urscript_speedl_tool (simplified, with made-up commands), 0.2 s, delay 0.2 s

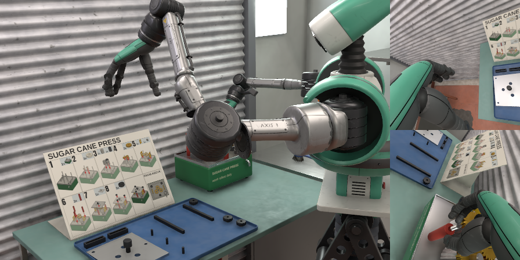R 98 526 1842, 1 100 -3, -85 -1 -53, 29, tips 15 25 125, 24 69 125, 6 68 125, -10 41 65, -22 40 58. L -157 213 1163, 0 100 0, 94 0 -33, 96, tips 15 12 123, 21 -106 124, 4 -106 125, -13 -107 122, -28 -104 102. Base. Camera 739, -1 26 96, 100 4 0

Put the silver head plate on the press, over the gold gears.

right: speedl(in_tool([0.126, -0.014, -0.003, 0.00, 0.00, 0.00]), a=5)
right: rq_move(179)
right: set_thumb([0.000, 0.000, 0.000])
right: set_index([0.000, 0.000, 0.000])
right: set_middle([0.000, 0.000, 0.000])
right: set_ring([0.000, 0.000, 0.000])
right: set_little([0.000, 0.000, 0.000])
left: speedl(in_tool([0.000, 0.000, 0.000, 0.00, 0.00, 0.00]), a=5)
left: rq_move(0)
left: set_thumb([0.000, 0.000, 0.000])
left: set_index([0.000, 0.000, 0.000])
left: set_middle([0.000, 0.000, 0.000])
left: set_ring([0.000, 0.000, 0.000])
left: set_little([0.000, 0.000, 0.000])
set_base([0.000, 0.000, 0.00])
